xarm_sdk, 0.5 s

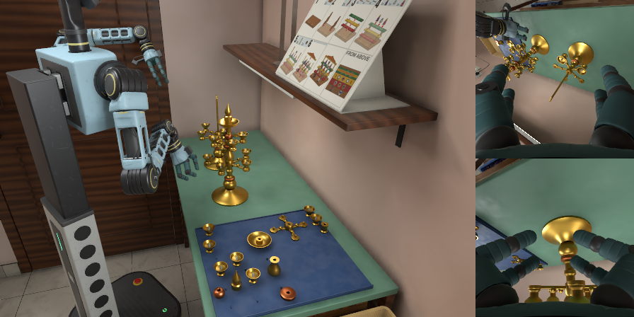R 324 -177 114, 31 -35 -89, 76 65 1, 38, tips 19 -27 112, 19 28 112, -19 27 112, -19 -27 112. L 460 201 420, -2 -59 -81, 56 66 -50, 112, tips 19 66 131, 19 -66 131, -19 -66 131, -19 66 131. Base. Camera -369 -1130 782, 63 63 -45, 71 -71 -1
right.set_servo_cartesian([323.8, -176.7, 114.4, 179.3, 27.5, 130.2])
right.set_gripper_position(293)
right.move_thumb(18.6, -27.1, 112.1)
right.move_index(18.6, 27.5, 111.9)
right.move_middle(-18.6, 27.1, 111.7)
right.move_ring(-18.6, -27.1, 111.7)
left.set_servo_cartesian([460.0, 200.9, 420.3, -148.3, 18.7, 151.1])
left.set_gripper_position(850)
left.move_thumb(18.6, 66.1, 131.0)
left.move_index(18.6, -66.1, 131.0)
left.move_middle(-18.6, -66.1, 131.0)
left.move_ring(-18.6, 66.1, 131.0)
base.move(0.0, 0.0, 0.0)

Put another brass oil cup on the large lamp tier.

right.set_servo_cartesian([244.6, -292.2, 87.3, 180.0, 26.1, 106.4])
right.set_gripper_position(295)
right.move_thumb(18.6, -27.7, 111.8)
right.move_index(18.6, 27.4, 111.8)
right.move_middle(-18.6, 26.9, 111.5)
right.move_ring(-18.6, -26.9, 111.5)
left.set_servo_cartesian([460.0, 200.9, 420.3, -148.4, 18.6, 151.1])
base.move(-0.1, -0.1, 0.0)
